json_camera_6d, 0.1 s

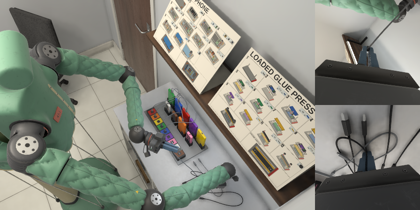R 332 464 1606, -19 55 81, 8 84 -54, 3. L 89 215 1309, 92 31 -25, 37 -42 83, 7. Base. Camera 1625, -3 -54 -84
{"right": {"position": [0.332, 0.464, 1.606], "rotation": [0.978, 0.039, 0.205, 0.080, 0.837, -0.542], "gripper": 0.003}, "left": {"position": [0.089, 0.215, 1.309], "rotation": [-0.151, 0.855, 0.496, 0.370, -0.416, 0.831], "gripper": 0.007}, "base": [0.000, 0.000, 0.000]}

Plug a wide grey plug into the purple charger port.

{"right": {"position": [0.331, 0.466, 1.610], "rotation": [0.978, 0.039, 0.207, 0.081, 0.838, -0.540], "gripper": 0.000}, "left": {"position": [0.080, 0.191, 1.263], "rotation": [-0.126, 0.765, 0.632, 0.294, -0.580, 0.760], "gripper": 0.000}, "base": [0.000, 0.000, 0.000]}
